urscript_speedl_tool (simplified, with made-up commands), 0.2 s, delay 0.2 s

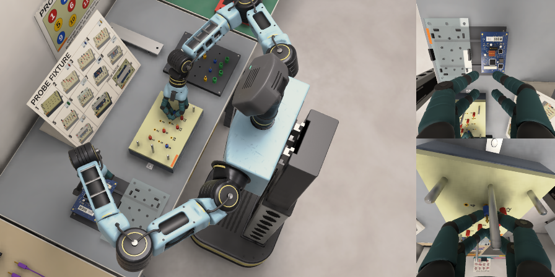R -67 1598 711, -13 87 -48, 97 0 -26, 5, tips 19 -8 129, 19 12 130, -19 5 130, -19 -4 130. L -297 1493 431, 0 100 0, -90 0 43, 22, tips 19 19 131, 19 -19 131, -19 -19 131, -19 19 131. Base. Camera 1672, 4 93 36, 100 -4 0

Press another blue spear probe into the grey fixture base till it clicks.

right: speedl(in_tool([0.000, 0.000, 0.000, 0.00, 0.00, 0.00]), a=5)
right: rq_move(255)
right: set_thumb([0.000, 0.000, 0.000])
right: set_index([0.000, 0.000, 0.000])
right: set_middle([0.000, 0.000, 0.000])
right: set_ring([0.000, 0.000, 0.000])
left: speedl(in_tool([0.000, 0.000, 0.000, 0.00, 0.00, 0.00]), a=5)
left: rq_move(205)
left: set_thumb([0.000, 0.000, 0.000])
left: set_index([0.000, 0.000, 0.000])
left: set_middle([0.000, 0.000, 0.000])
left: set_ring([0.000, 0.000, 0.000])
set_base([0.000, 0.000, 0.00])
